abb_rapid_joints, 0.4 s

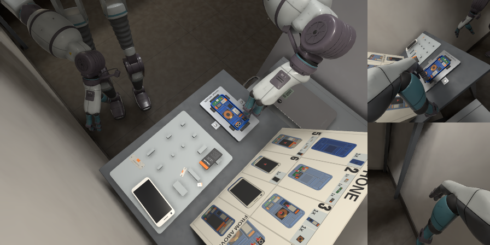R joints -12 12 -29 105 -38 -66 78, 338 -122 573, 1 1 -100, 82 -57 0, 119, tips 21 -14 152, 30 130 154, 6 130 155. L joints 37 46 -19 89 74 -82 -64, 654 391 891, 7 14 -99, -25 96 12, 54, tips 22 -8 153, 22 -109 155, 9 -55 93. Torso joints 549. Base. Camera 832 25 1482, -33 19 -93, 38 92 5
T_ROB_R: MoveAbsJ [-11.5,12.5,-29.0,104.8,-37.6,-66.3,77.7], vmax, fine, tool0;
T_ROB_R: g_MoveTo 119.0;
T_ROB_R: Set_thumb [21.3,-13.7,151.9];
T_ROB_R: Set_index [29.9,129.6,153.6];
T_ROB_R: Set_middle [5.8,130.3,154.5];
T_ROB_L: MoveAbsJ [36.8,46.1,-19.3,89.5,74.4,-81.7,-64.0], vmax, fine, tool0;
T_ROB_L: g_MoveTo 53.8;
T_ROB_L: Set_thumb [21.7,-7.5,153.4];
T_ROB_L: Set_index [22.0,-108.8,154.9];
T_ROB_L: Set_middle [8.8,-54.6,93.0];
Set_torso [548.7];
Set_base [0.0,0.0,0.0];

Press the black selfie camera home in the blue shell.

T_ROB_R: Set_thumb [21.2,-13.5,151.9];
T_ROB_R: Set_index [30.0,129.5,153.6];
T_ROB_R: Set_middle [5.7,130.2,154.5];
T_ROB_L: MoveAbsJ [37.1,46.3,-19.3,89.8,74.5,-82.2,-63.6], vmax, fine, tool0;
T_ROB_L: g_MoveTo 53.5;
T_ROB_L: Set_thumb [21.5,-7.6,153.5];
T_ROB_L: Set_index [22.1,-108.9,154.9];
T_ROB_L: Set_middle [8.8,-54.7,92.8];
Set_base [0.0,-0.1,0.0];
